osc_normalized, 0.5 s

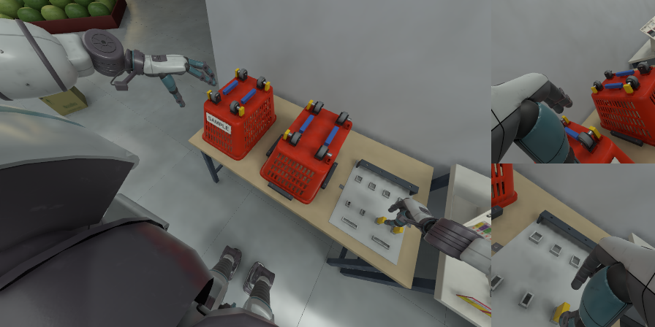R 523 -446 95, 0 1 -100, 99 -16 -1, 24, tips 21 27 153, 22 89 155, 9 54 93. L 481 430 417, 31 -29 -91, -68 60 -42, 119, tips 21 14 152, 30 -130 154, 6 -130 154. Base. Camera 108 31 809, 43 23 -87, 47 -88 0

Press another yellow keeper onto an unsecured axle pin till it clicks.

[-0.009, -0.043, -0.067, 0.000, 0.000, 0.000, 0.59, 0.000, 0.000, 0.000, 0.000, 0.000, 0.000, 0.000, 0.000, 0.000, 0.000, 0.000, 0.000, 0.000, 0.000, 0.000, -1.00, 0.000, 0.000, 0.000, 0.000, 0.000, 0.000, 0.000, 0.000, 0.000, 0.000, 0.000, 0.000]
